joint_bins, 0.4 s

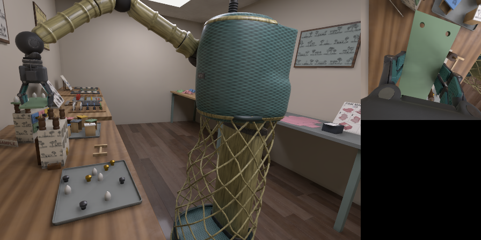R joints 121 10 24 77 -33 -52 118, 893 -147 235, 0 -1 -100, -100 3 0, 73. Torso joints 804. Base. Camera 719 800 394, -45 -86 -25, -89 45 6

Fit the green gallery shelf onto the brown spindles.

136 125 128 149 124 140 144 143 128 128 128 128
